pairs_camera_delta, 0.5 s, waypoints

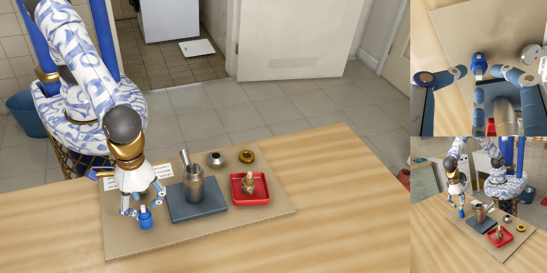R -154 163 848, 3 74 67, 42 -62 66, 40, tips 0 -28 147, 24 14 147, -24 14 147. Camera 781, -1 -75 -67

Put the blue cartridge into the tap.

position x=+0 y=+19 z=+18 rotation rx=-0.1 ry=+0.0 rz=+0.0 grip=+1 thumb thumb_x=+0 thumb_y=+0 thumb_z=-1 index index_x=+0 index_y=+0 index_z=+0 middle middle_x=-1 middle_y=-1 middle_z=-1
